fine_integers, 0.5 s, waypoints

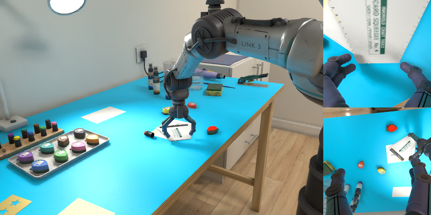R 379 -146 259, 0 0 -100, 0 100 0, 83, tips 0 -50 96, 8 49 97, -8 49 97. L 402 16 17, 0 -2 -100, -77 -64 1, 59, tips 0 36 92, 8 -37 91, -8 -32 91. Camera 12 618 377, 56 -75 -36, -81 -59 -3
37911,-14594,25896,-6,-31410,-1,8320,0,-4983,9610,760,4898,9687,-760,4898,9687,40184,1583,1735,28315,-13258,93,5909,0,3577,9164,760,-3676,9054,-760,-3247,9139

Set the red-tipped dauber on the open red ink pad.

37902,-14590,25901,-2,-31413,0,8320,0,-4982,9610,760,4898,9687,-760,4898,9687,40235,1580,5073,28313,-13248,91,6636,0,3883,9407,760,-3876,9454,-760,-3854,9398
